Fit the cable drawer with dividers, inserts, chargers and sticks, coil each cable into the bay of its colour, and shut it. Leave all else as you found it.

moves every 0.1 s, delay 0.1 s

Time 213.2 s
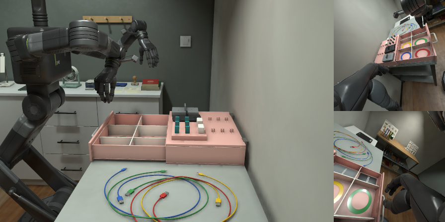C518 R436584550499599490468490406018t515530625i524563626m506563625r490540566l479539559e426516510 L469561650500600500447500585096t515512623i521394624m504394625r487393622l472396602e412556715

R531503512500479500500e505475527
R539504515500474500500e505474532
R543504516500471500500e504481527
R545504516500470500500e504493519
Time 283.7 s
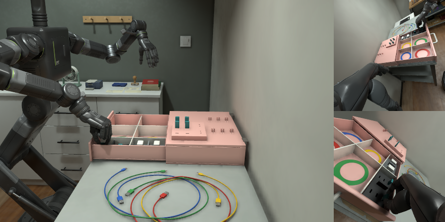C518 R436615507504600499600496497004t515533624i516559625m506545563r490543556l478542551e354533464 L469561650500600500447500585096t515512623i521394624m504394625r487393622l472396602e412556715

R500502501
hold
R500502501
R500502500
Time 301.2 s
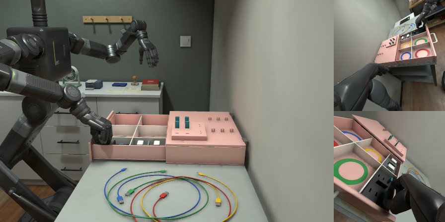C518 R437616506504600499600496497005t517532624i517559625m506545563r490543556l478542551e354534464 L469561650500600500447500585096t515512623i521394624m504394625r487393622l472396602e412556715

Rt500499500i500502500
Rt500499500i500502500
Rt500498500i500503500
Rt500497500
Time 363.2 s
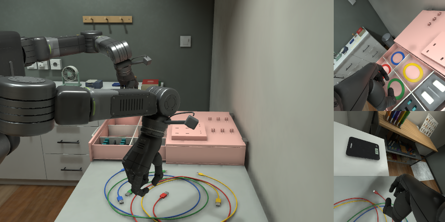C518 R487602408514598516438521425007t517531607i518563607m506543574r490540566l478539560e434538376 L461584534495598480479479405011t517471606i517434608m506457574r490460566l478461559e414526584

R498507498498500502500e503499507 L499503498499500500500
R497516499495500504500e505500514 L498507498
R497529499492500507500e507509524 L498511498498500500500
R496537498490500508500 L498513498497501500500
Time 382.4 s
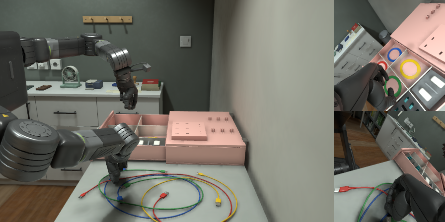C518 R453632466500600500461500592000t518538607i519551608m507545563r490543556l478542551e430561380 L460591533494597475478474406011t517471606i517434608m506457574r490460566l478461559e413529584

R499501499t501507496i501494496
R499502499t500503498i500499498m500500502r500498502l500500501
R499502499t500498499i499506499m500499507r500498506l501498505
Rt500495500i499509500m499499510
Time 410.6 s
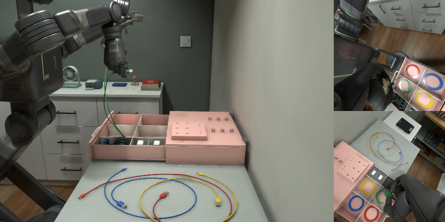C518 R459557521514581557503557418004t517534606i518560608m506545562r490543556l478542551e414513448 L445551571530589466582458460001t517466606i519445609m506455563r490457556l478459551e432509647

R498546476495498502500 L512552524503503502500
R495536466491496503500 L517545533505504502500
R493527456487495504500 L523540542508506502500
R493522452486495505500 L527536546509507502500
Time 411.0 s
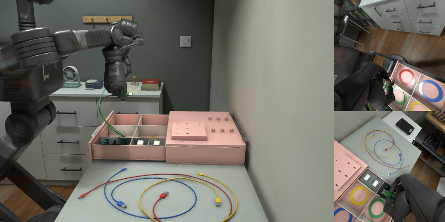C518 R458572511510586551505550414004t517534606i518560608m506545562r490543556l478542551e412519443 L451568581527591469581461455001t517466606i519445609m506455563r490457556l478459551e432517652

R492520449485494505500 L529535548510507502500
R492520450486495505500e483505485 L528534547509507502500
R493521459487500505500 L525532542509507502500e498506504
R495522471489507504500 L522528536507507501500e498497502
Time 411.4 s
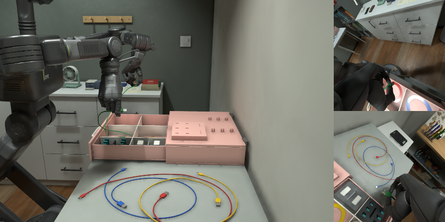C518 R455581490501594534508534406004t517534606i518560608m506545562r490543556l478542551e406523437 L462583600521595478577470443001t517466606i519445609m506455563r490457556l478459551e431525657

R496527491493518503500 L518523526505506500500
R498530508497527501500 L514519517502505499500
R499533519499532501500 L511517511501504499500
R500532523499533500500 L509516509500504499500
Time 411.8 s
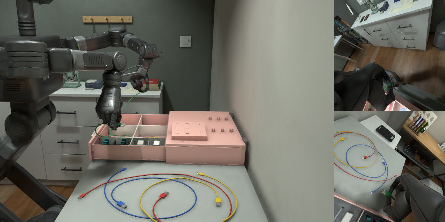C518 R454592487505596526482526405004t517534606i518560608m506545562r490543556l478542551e409526438 L469593609519597482572474436001t517466606i519445609m506455563r490457556l478459551e431525658

R500529523500528500500 L507514507500504500500
R502524521500520500500 L506512506500503500500
R505514518500503500500 L504508502501503499500
R508505516500486500500e512499514 L502504500501503499500
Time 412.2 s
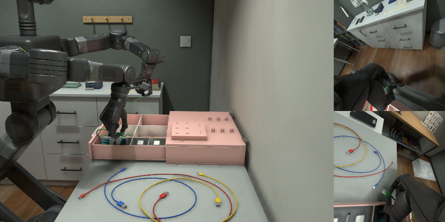C518 R456603496512597522451525416004t517534606i518560608m506545562r490543556l478542551e418532446 L472598612518597481569474432001t517466606i519445609m506455563r490457556l478459551e431528658

R510499514500474499500e508495510 L500502498500503500500
R511496513500468499500e506494508 L499500497500502500500
R511495514500464500500e505494507 L499500496500502500500
R512494514500464500500e504494506 L499500496500502500500
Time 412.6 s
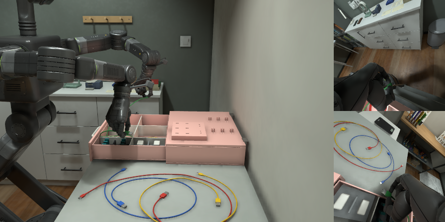C518 R460604502505597525483526405004t517534606i518560608m506545562r490543556l478542551e422532450 L473600611518597481566474430001t517466606i519445609m506455563r490457556l478459551e432529657

R512494513500464500500e503495505 L499500497500503500500
R512494513500465500500e501494502 L498500497
R512495513500465500500 L498500496500503500500
R512495513501465500500 L499500496
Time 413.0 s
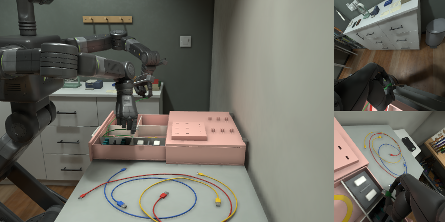C518 R465601508490597524536526410004t517534606i518560608m506545562r490543556l478542551e423529453 L473600609517597480563474427001t517466606i519445609m506455563r490457556l478459551e432529656

R512495513500465500500e500504499 L499500496500502500500
R512494513500465499500e499501498 L499500497500502500500
R510495515500464499500 L499500497500503500500
R506495516501464499500 L499499497
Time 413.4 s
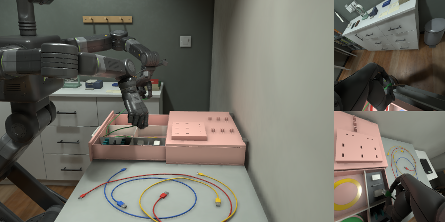C518 R469600512481597518569526432004t517534606i518560608m506545562r490543556l478542551e423529453 L472601608516597480562474425001t517466606i519445609m506455563r490457556l478459551e433529655

R497498520501464499500 L499499497500502500500
R487501523501465498500
R478504528502464498500
R472505530502465498500
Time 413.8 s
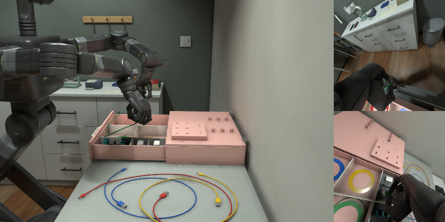C518 R466600521476597507595525480004t517534606i518560608m506545562r490543556l478542551e422530452 L472601607515597480560475424001t517466606i519445609m506455563r490457556l478459551e433529654

R470505531503465498500
R469506532503465498500
R470506533505467498500
R472507536506470499500e506506507
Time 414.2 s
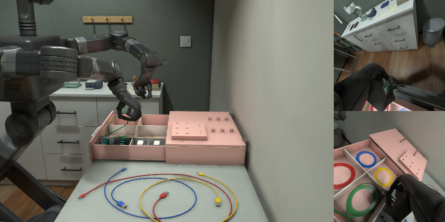C518 R455603534478597499594522526004t517534606i518560608m506545562r490543556l478542551e423532452 L472601607515597480560474424001t517466606i519445609m506455563r490457556l478459551e433529654

R477509543511476500500e509511512
R482511551515482501500
R486513557518487503500
R488513559520490504500
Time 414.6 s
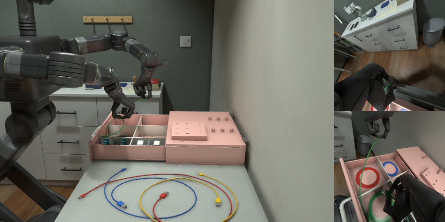C518 R447607554476596510582515555004t517534606i518560608m506545562r490543556l478542551e428539459 L472601607515597480560475424001t517466606i519445609m506455563r490457556l478459551e433529654

R490513552519493505500
R494511539517494504500
R500508510511496501500
R507505480505499498500
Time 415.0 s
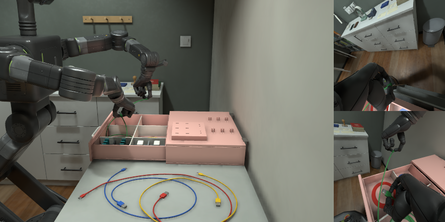C518 R445612570469591527576506565004t517534606i518560608m506545562r490543556l478542551e430549464 L472601608515597480560474424001t517466606i519445609m506455563r490457556l478459551e433529654

R510504454499501496500
R509506444495502495500e477488462
R503513449491501493500e481491472
R498520461488499491500
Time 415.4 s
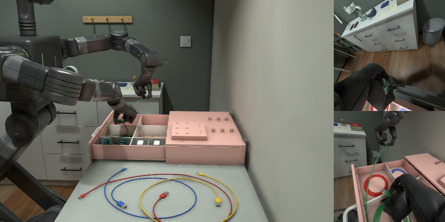C518 R448614553475594525577504563004t517534606i518560608m506545562r490543556l478542551e424547453 L472600607516597480560474424001t517466606i519445609m506455563r490457556l478459551e433529655

R495526477484497488500 L499500500
R495527489481497486500
R497520498484497487500
R498514500489498490500
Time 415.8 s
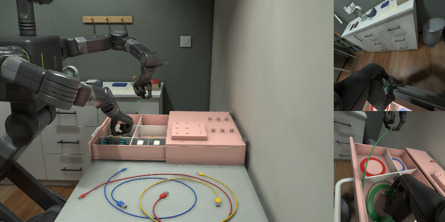C518 R447624544490599503576506565004t517534606i518560608m506545562r490543556l478542551e421549451 L472601607515597480560475424001t517466606i519445609m506455563r490457556l478459551e433529654

R499506500494499494500
hold
hold
hold
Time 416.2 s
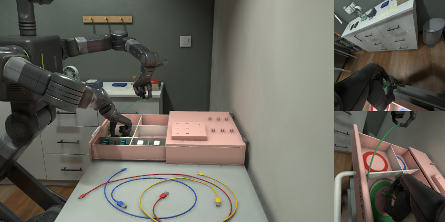C518 R447627543497600495575505566004t517534606i518560608m506545562r490543556l478542551e424552455 L472601607515597480560474424001t517466606i519445609m506455563r490457556l478459551e433529654

hold
hold
R500499499
hold
hold
R499500499
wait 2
Rt502514492i503486492
